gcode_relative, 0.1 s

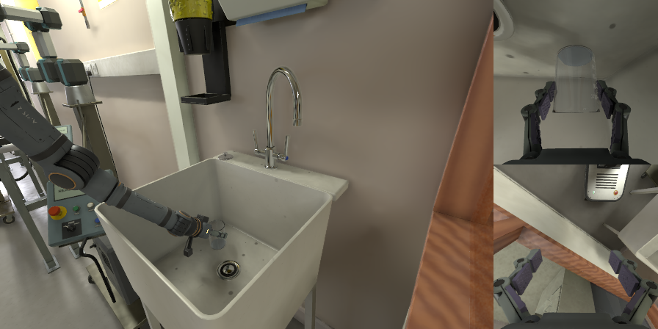R 308 -303 1219, 0 0 -100, 0 100 0, 106. L 384 572 618, 29 66 -70, -91 41 0, 69. Camera 631 -144 1227, -13 91 -40, 99 12 -6

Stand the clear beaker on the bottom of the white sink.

T2 G91 G1 X0.0 Y0.0 Z0.0 A0.0 B0.0 C0.0 S59.5
